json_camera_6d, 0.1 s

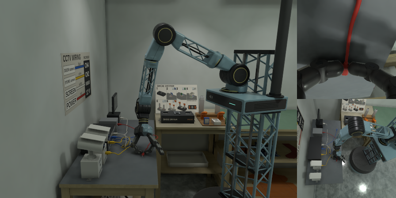R -28 323 1365, 2 96 -27, 98 -7 -17, 6, tips 0 -17 157, 30 109 168, 0 12 160, -30 109 169. Camera 611, 1 -98 -21
{"arm": {"position": [-0.028, 0.323, 1.365], "rotation": [0.182, 0.262, 0.948, 0.983, -0.065, -0.171], "gripper": 0.006, "thumb": [0.000, -0.017, 0.157], "index": [0.030, 0.109, 0.168], "middle": [0.000, 0.012, 0.160], "ring": [-0.030, 0.109, 0.169]}}

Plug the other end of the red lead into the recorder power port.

{"arm": {"position": [-0.028, 0.313, 1.363], "rotation": [0.182, 0.262, 0.948, 0.983, -0.066, -0.171], "gripper": 0.000, "thumb": [0.000, -0.007, 0.152], "index": [0.030, 0.101, 0.173], "middle": [0.000, -0.002, 0.152], "ring": [-0.030, 0.102, 0.174]}}
